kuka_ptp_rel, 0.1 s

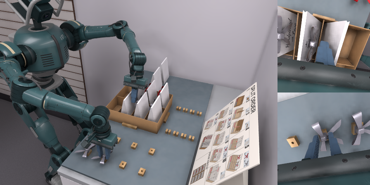R joints 93 25 -112 49 -74 76 -75, 616 -250 43, 0 0 -100, -99 -12 0, 24. L joints 104 16 -112 65 -60 68 -41, 578 50 127, 3 -25 -97, -99 -13 0, 0. Torso joints 338. Base. Camera 1053 -726 778, -42 72 -55, 86 51 1

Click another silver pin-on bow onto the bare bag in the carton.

R: PTP_REL {A1 -0.07, A2 -0.13, A3 0.03, A4 -0.28, A5 0.03, A6 0.06, A7 -0.15}
R: GRIP(7.3)
